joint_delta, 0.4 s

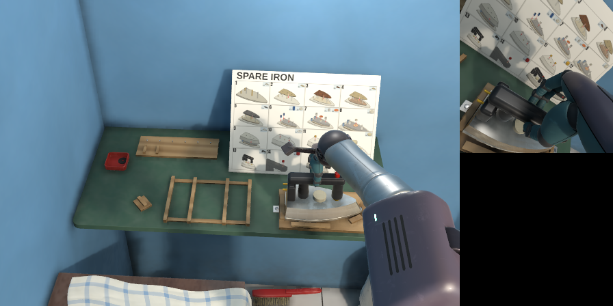R joints 3 -1 -27 111 -18 35 28, 434 -229 985, 1 0 -100, 70 -72 1, 27, tips 15 24 124, 24 66 125, 7 66 125, -10 43 56, -22 42 51. Torso joints 545. Base. Camera -202 623 2014, 56 -48 -67, -66 -75 0

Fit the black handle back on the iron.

R499496502505494500507485t501520495i499489497m499491497r500500500l500500500 B500500500
